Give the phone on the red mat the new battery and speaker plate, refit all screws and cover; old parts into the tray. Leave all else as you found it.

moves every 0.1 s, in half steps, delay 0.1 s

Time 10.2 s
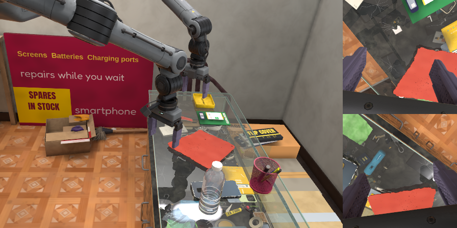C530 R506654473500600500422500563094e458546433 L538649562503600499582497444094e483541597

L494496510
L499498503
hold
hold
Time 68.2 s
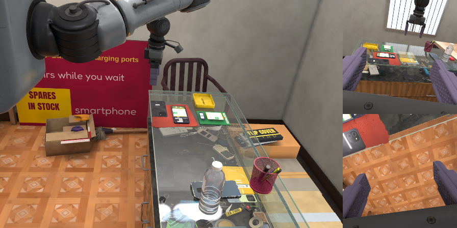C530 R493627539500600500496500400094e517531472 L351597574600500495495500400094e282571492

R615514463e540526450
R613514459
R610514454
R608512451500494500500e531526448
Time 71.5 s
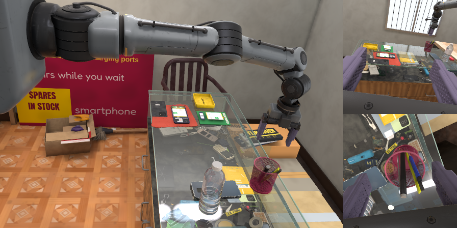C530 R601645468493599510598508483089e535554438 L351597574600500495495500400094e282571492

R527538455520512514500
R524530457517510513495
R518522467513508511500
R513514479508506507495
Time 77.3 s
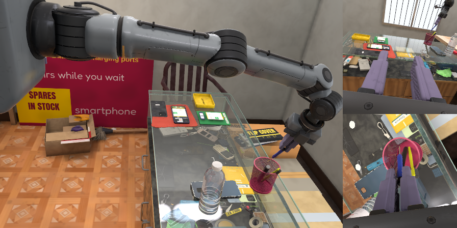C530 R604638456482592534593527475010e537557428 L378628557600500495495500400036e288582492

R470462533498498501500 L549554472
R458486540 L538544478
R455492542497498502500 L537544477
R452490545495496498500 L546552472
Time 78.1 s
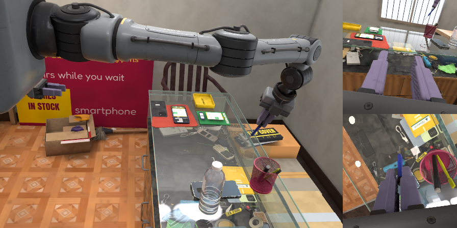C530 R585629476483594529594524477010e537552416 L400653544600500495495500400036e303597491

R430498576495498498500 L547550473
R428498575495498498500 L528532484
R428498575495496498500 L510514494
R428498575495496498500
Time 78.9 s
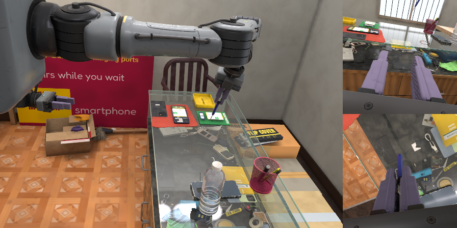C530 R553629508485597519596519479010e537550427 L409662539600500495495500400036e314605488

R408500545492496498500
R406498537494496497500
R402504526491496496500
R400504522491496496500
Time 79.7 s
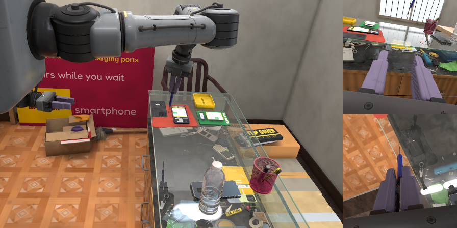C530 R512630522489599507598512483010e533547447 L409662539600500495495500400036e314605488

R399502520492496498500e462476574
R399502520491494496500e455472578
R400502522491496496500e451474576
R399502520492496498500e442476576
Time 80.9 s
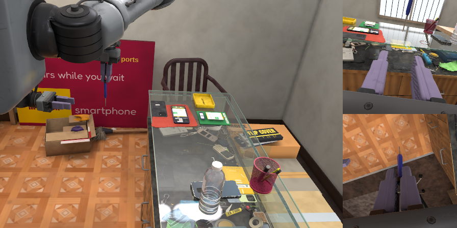C530 R442632537497599485600502491010e492535494 L409662539600500495495500400036e314605488

R405514519492494498500e390498537
R427524514494496497500
R458530510
R486530503
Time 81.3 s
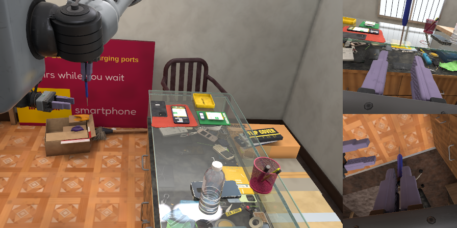C530 R423636541499598480600499494010e469536502 L408662539600500495495500400036e314605488

R497514502
hold
hold
hold
hold
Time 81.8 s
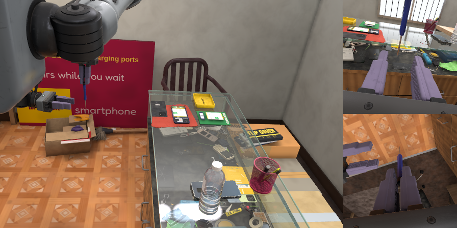C530 R422639541499598480600500494010e467539503 L409662539600500495495500400036e314605488

hold
B504502496
B509506489
B516511482
B522515475
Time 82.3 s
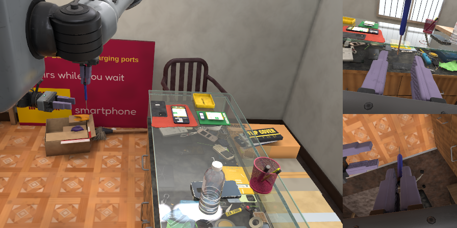C530 R424639542499598480600500493010e467539504 L410663541600500494494500400036e314605491

B528519468
B534522461
B540525455
B545528449
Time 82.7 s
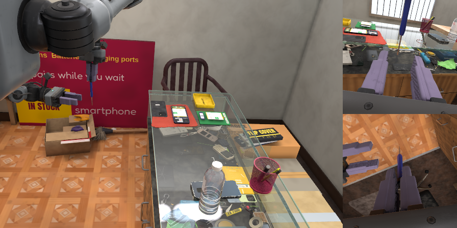C530 R428639551497598481599500483010e468539508 L414663551599500484484500401036e315605511

B548530445
B552532441
B555533438
B557535436
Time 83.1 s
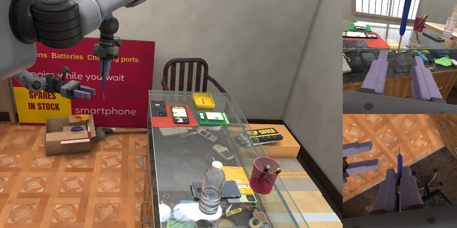C530 R438639563494598481595500469010e472539516 L424662565595500470470500405036e321605544

B559536434
B559536433
B559536432
B559535434
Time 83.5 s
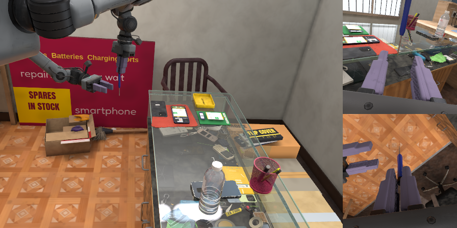C530 R456639579490598483586500448010e478539525 L443662584586500449449500414036e335605583

B557534436
B554533438
B551532442
B548530446
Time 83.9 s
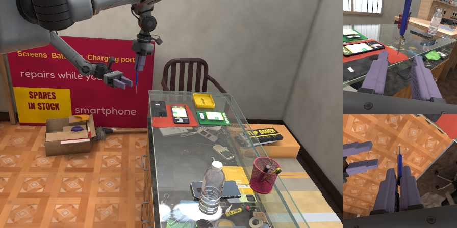C530 R473639589487598485575500434010e485539532 L461662596576500435435500424036e358605617

B544527451
B538524456
B532521462
B527518469
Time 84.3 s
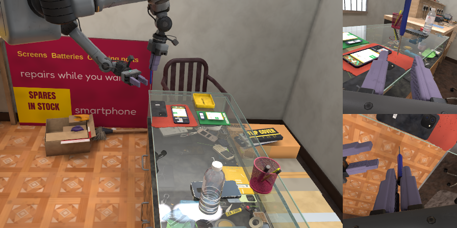C530 R491639595485598488562500422010e492539536 L480662604563500422422500437036e379605641

B521514476
B515510483
B508505490
hold
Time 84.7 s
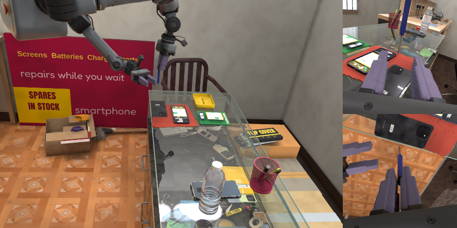C530 R499639597484598489556500417010e495539538 L489662607556500417417500444036e391605651

hold
hold
hold
hold
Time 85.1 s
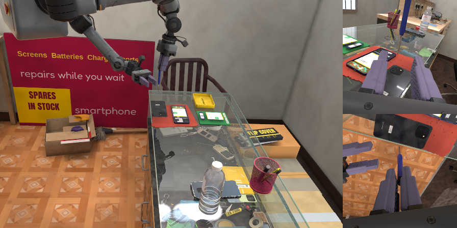C530 R499639596484598489555500417010e496539538 L490662606556500417417500444036e392605651

hold
L512500484
L524500466
L532500452
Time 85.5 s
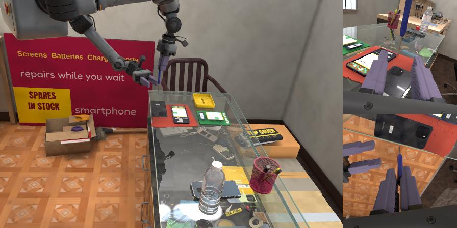C530 R499639596484598489555500417010e496539538 L491662604556500417417500444036e393605651

L534500451
L533500456500498500500
L528500464
L515500478
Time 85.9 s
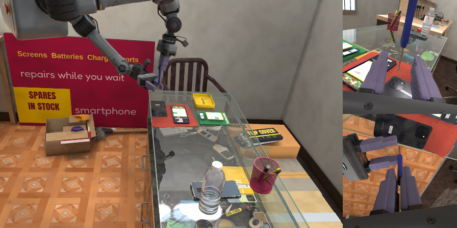C530 R499639596484598489555500417010e496539538 L498662595556500417417500444036e398607643

hold
hold
L500500500500500500464
hold
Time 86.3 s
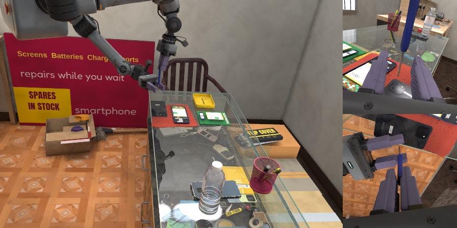C530 R499639596484598489555500417010e496539538 L500662592557500418418500443036e400607641

hold
hold
hold
hold
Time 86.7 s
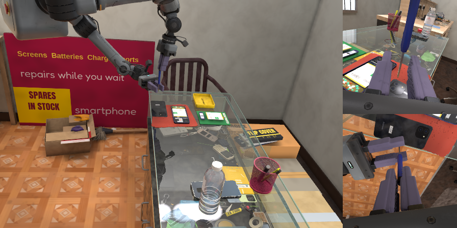C530 R499639596484598489555500417010e496539538 L500662592557500418418500443019e400607641

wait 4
R500500500500500500512
hold
hold
hold
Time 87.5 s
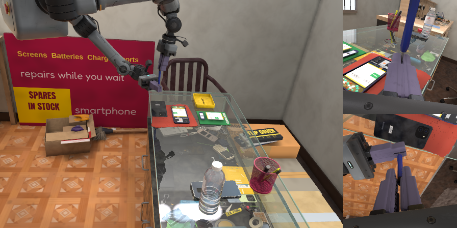C530 R499639596484598489555500417010e496539538 L500662592557500417417500443001e400607641

hold
hold
R499508498504500495500
R496522498508500486500
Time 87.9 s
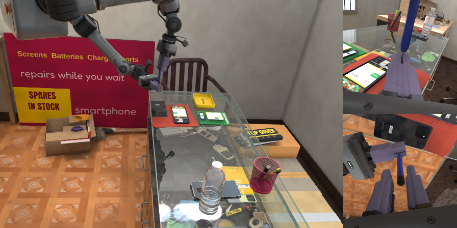C530 R499639596484598489555500417022e496539538 L500662592557500418418500443002e400607641

R494536494512498481500
R494542497516498479500
R495546498513498483500
R496548500
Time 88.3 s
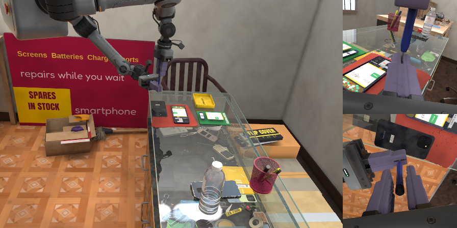C530 R499646595497600497556500417022e499541532 L500662592557500418418500443002e400607641

R498544501
R500538500
R500528500
R500518500
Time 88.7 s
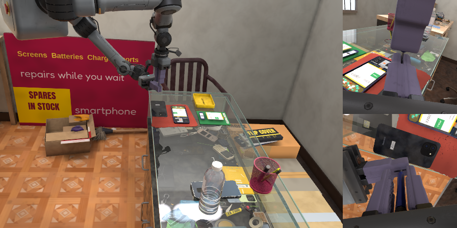C530 R498654596500600500557500417022e499547532 L500662592557500418418500443002e400607641

R500510500
hold
hold
R500502500500500500478 L500498500
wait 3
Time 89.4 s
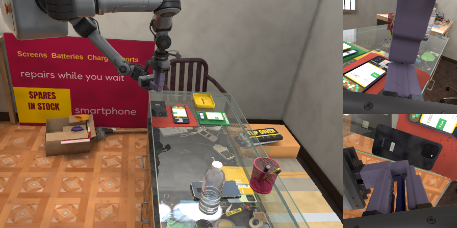C530 R498658595500600500556500417022e499549533 L500663592557500418418500443002e400607641

hold
hold
hold
hold
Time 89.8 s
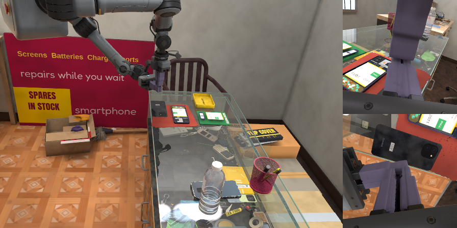C530 R498658595500600500556500417009e499549533 L500663592557500418418500443002e400607642

hold
hold
L500498500500500500529
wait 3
R500500500 L500502500
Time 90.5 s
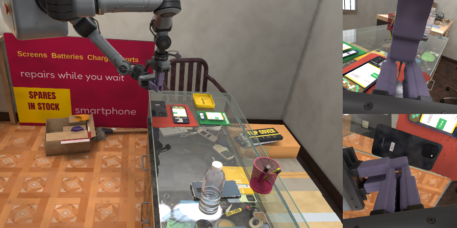C530 R498658595500600500556500417009e499549533 L500662592557500417417500443023e400607642

hold
L493498508
L483494523
L470490545
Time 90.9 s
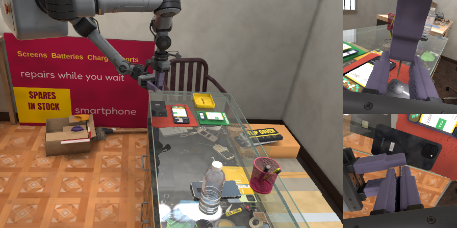C530 R498658595500600500556500417009e499549533 L499662593556500417417500444031e399607643

L458486563
L449484572499500503520
L447486569498500508500
R503502494499518498500 L455494558494498531500
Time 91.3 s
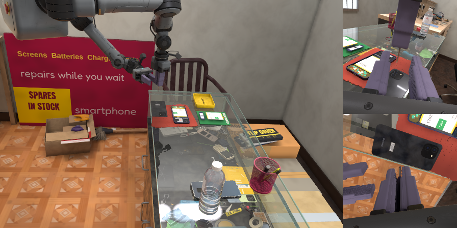C530 R498658595500600500556500417009e499549533 L490659607557501418418498443031e392602655

R517502481500548500500 L460502548489496561500
R529502470500574500500 L463506544486490581500
R536504461500594500500e516516459 L463510544487484588500
R535506457500604500500 L458512544490478588500
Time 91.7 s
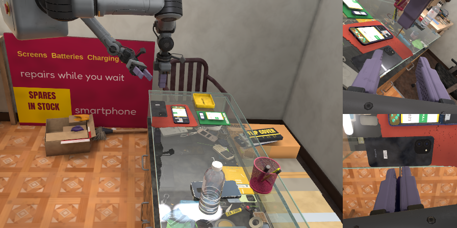C530 R502659591500600500517500401009e501551528 L481660618556523420433455440051e384590669

R535504457500608500500 L458512544491474586500
R537506456500608500500 L458510544490466584500
R538506458500608500500 L459510546493460582500
R538506458500608500500e506516458 L458510547496456578500
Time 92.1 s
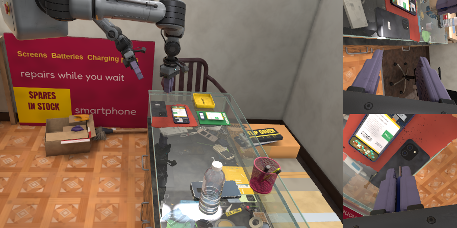C530 R510660581500600500439500421009e503557517 L471662628549552430490424436051e377576678

R538506458500608500500 L458510547497450575500
R535504460500600500500 L458512547499444572500
R529506465500586500500 L458510547502440568500e498468508
R521504477500560500500 L458508547504436564500
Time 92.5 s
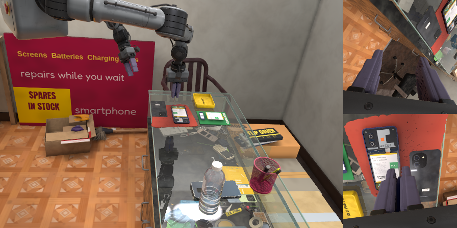C530 R517661573500600500402500480009e504561508 L463664637539574445549432445051e373568681

R508500491500526500500 L459508549508432560500
L457508550511428556500
L457506550515426551500
L459506549518424545500
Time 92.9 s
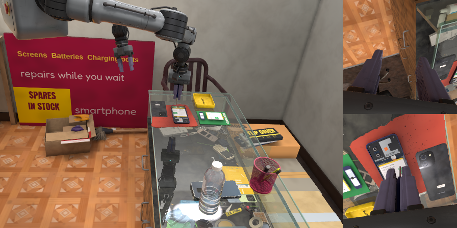C530 R520661570500600500400500507009e504562505 L452666650522592469596473488051e373563682

L458506547521422541500e520490495
L459504546522424536500e522492494
L465502543525430527500e524498493
L473504529520450519500e519500494
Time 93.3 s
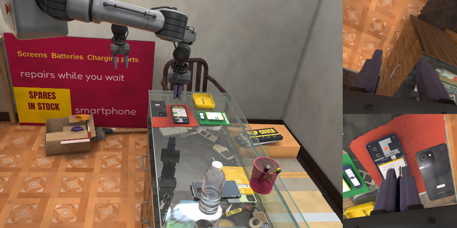C530 R520661570500600500400500506009e504562505 L442667660505600493591498542051e376561682

R502500499 L489502513509476508500
hold
hold
hold
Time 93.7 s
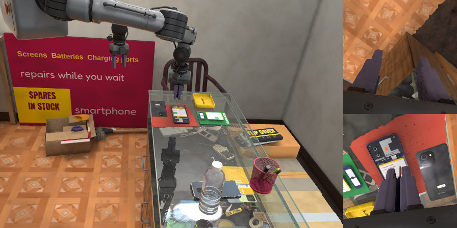C530 R520661570500600500400500506009e504562505 L440667663500600500582500557051e378561681

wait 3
Re501500502 Le498502501
R500498500e502502499 Le497504502
Re502506499 Le497506502
R500498500e501508497 L499498498e496508505
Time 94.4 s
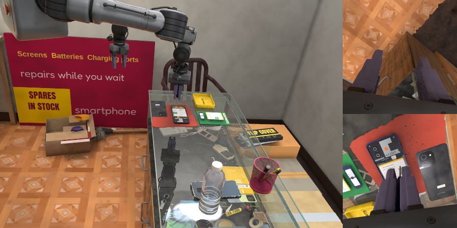C530 R520661570500600500400500506009e505563505 L440667663500600500582500557051e378562681

Re502510496 Le495510503
Re502514496 Le495512503
Re502514496 Le495514503
Re502516496 Le495516503
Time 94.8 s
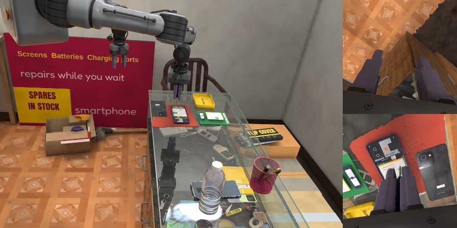C530 R520661570500600500400500506009e505565504 L440667663500600500583500556051e377564682

Re502516496 Le493516504
Re502518496 Le495518503
Re502520495 Le495520503
Re501520497 Le493520504
